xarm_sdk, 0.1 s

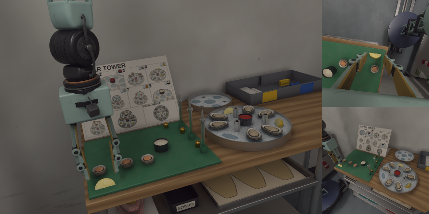R 392 263 81, 0 0 -100, -100 -1 0, 68. Base. Camera 400 -397 505, 25 89 -38, 95 -31 -9
arm.set_servo_cartesian([392.0, 262.8, 80.7, -179.9, 0.3, -89.3])
arm.set_gripper_position(327)
base.move(0.0, 0.0, 0.0)

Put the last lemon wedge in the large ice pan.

arm.set_servo_cartesian([393.4, 264.9, 63.9, -179.9, 0.3, -89.7])
base.move(0.0, 0.1, 0.0)
